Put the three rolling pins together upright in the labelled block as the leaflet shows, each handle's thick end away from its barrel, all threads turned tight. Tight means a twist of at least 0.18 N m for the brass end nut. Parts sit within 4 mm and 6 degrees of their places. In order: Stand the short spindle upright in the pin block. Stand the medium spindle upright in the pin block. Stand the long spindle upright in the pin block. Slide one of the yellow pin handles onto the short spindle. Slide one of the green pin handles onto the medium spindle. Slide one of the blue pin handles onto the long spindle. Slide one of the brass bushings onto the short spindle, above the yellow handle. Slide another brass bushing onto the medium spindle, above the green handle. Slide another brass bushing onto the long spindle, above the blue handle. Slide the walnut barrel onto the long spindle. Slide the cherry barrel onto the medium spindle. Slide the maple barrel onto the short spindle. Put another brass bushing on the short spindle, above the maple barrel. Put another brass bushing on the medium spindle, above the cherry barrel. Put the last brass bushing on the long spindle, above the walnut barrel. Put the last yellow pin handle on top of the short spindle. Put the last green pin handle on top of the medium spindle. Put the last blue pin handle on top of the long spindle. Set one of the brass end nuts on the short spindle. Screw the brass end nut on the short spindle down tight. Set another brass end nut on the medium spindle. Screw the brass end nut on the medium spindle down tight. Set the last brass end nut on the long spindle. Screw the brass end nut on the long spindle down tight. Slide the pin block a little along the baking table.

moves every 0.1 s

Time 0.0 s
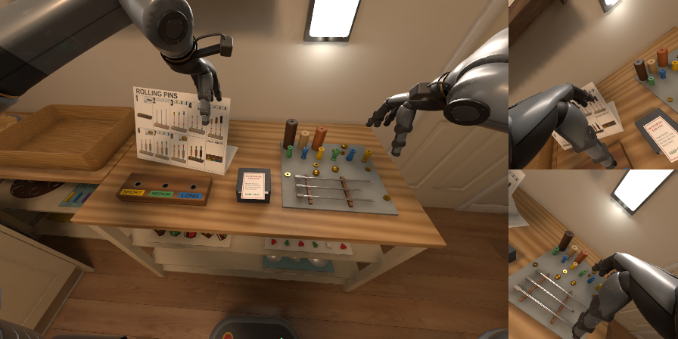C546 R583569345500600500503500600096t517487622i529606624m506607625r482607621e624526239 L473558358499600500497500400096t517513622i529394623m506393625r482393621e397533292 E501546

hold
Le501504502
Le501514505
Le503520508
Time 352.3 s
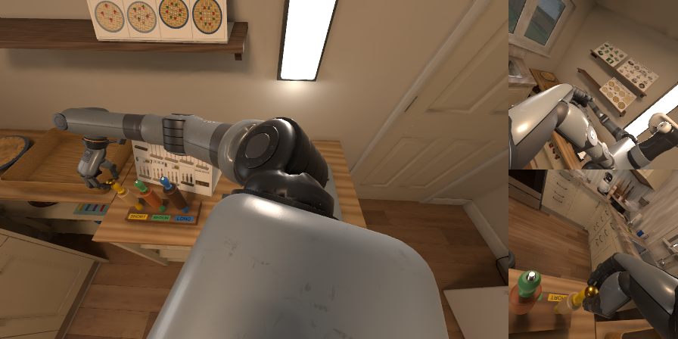C554 R371641340501600501451501413023t517526624i525565625m506566625r487540566e460577332 L449501172555525580582500443096t517513622i529394623m506393625r482393621e440579124 E429554

R501500500500509501500t501511497i500494498m500495498r500500499
R501501501501522500500t502523493i499490496m500491496r500500497
R500501501501536500500t503528490i499487495m500489494
R502500500500544500500t504526491r500500497
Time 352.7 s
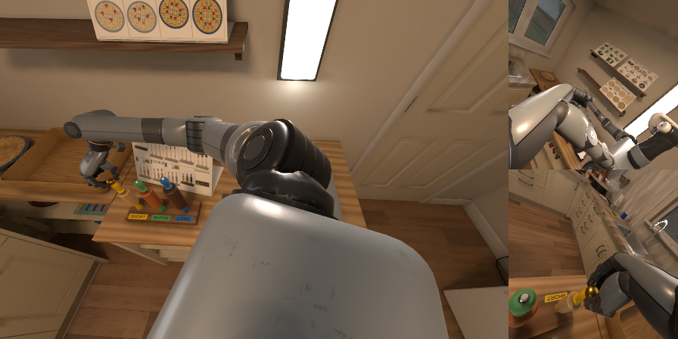C554 R371641340501600502425502434019t516529623i525563624m506564624r487541564e472584338 L449501172555525580582500443096t517513622i529394623m506393625r482393621e441579124 E429554

R502500499499547501500t504526491i499486496m500487495r500500497
R501500498500547501500t505525491
R500500498500547501500t505524492i499487496m500488496r500500497
R499500498500548501500t505522493i499488496m500489496
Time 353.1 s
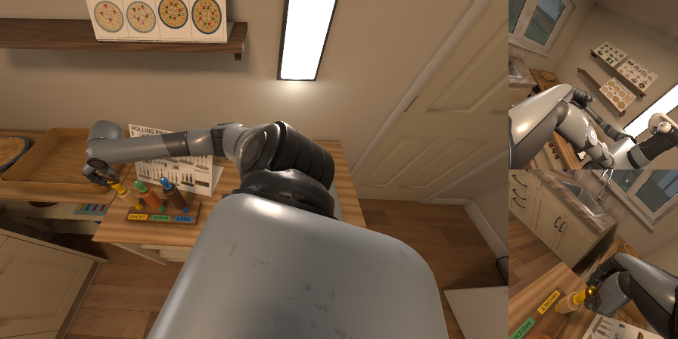C554 R371641340501600500400501499018t516529623i525563625m506564624r487541561e484592340 L449501172555525580582500443096t517513622i529394623m506393625r482393621e440579124 E429554

R499500499501549501500t504520494i499489497m500490496r500501497
R499500500501550500500t503518495i499490497m500491497
R499500500501551500500t503517495i499491497m500492497r500501498
R499500500501551500500t503515496i499492497m500493497r500501498
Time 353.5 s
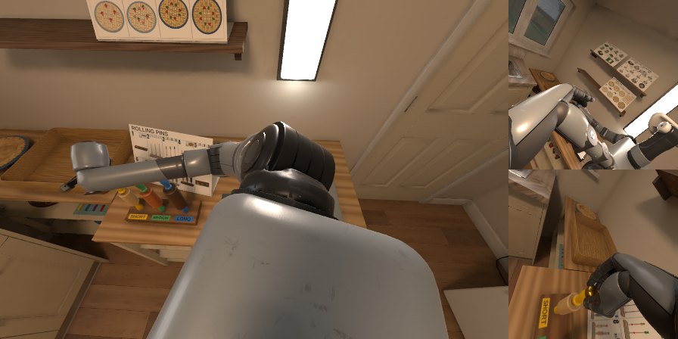C554 R371641340500600500426501568019t516528623i525563625m506564625r487542558e480600329 L449501172555525580582500443096t517513622i529394623m506393625r482393621e440579124 E429554

R499501499501551500500r500501499
R499500499501551499500
R499500500501550499500t503516495
R499500500501548499500t503518495i499491498m500492497
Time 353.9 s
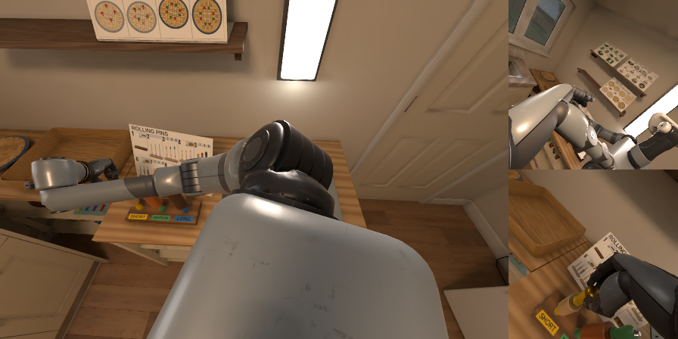C554 R371641340500600500493500600019t517528623i525563625m506564624r486543557e464598314 L449501172555525580582500443096t517513622i529394623m506393625r482393621e440579124 E429554

R500501499501544499500i499490497e458466469
R501501498501539499500t503519494m500491496e461459476
R501500500501524499500
R501500501
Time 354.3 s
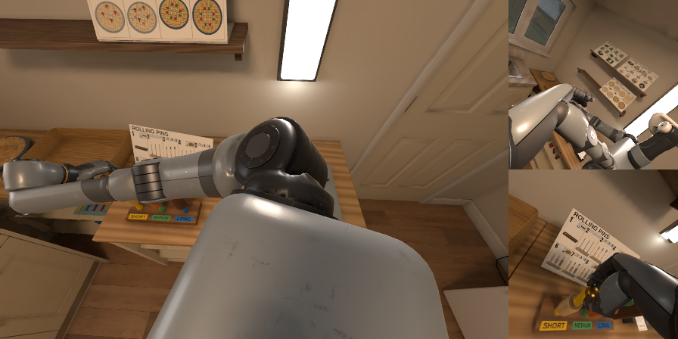C554 R371642340500600501546499589019t517528623i525563625m506564624r486543557e448584304 L449502172555525580582500443096t517513622i529394623m506393625r482393621e440579125 E429554

Rt503516495i499492497m500493497
Rt502513497i499493498m500494498
hold
Rt502514496
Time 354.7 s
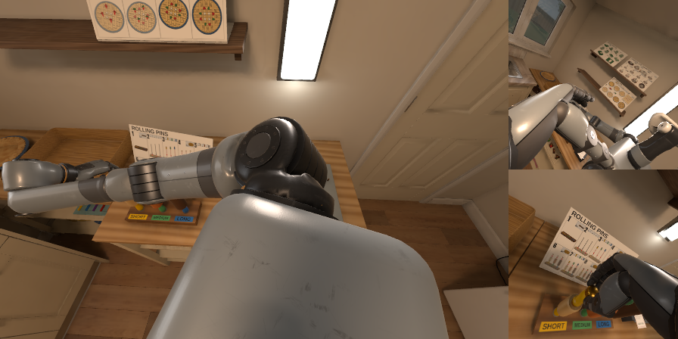C554 R371642339500600501546499589019t517528623i525563625m506564624r486543557e448584303 L449501172555525580582500443096t517513622i529394623m506393625r482393621e440579124 E429554

R501500500
hold
R501500501
hold
